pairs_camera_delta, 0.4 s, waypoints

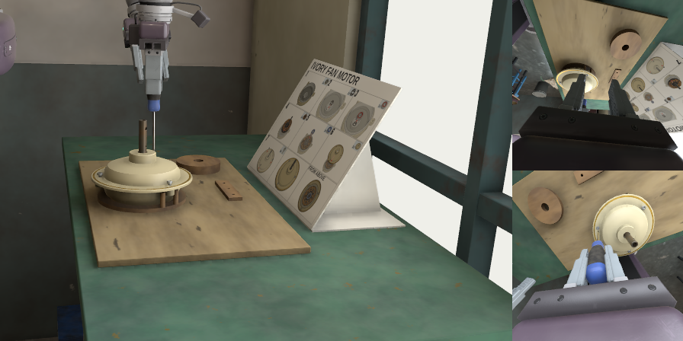R -195 -160 1290, -6 96 27, 8 28 -96, 27. L -220 -202 1442, 15 98 -14, 96 -11 27, 42. Base. Camera 1238, 6 -96 -27

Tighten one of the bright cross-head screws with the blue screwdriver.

R: position x=+5 y=+11 z=+3 rotation rx=-0.3 ry=+6.1 rz=+1.6 grip=-27
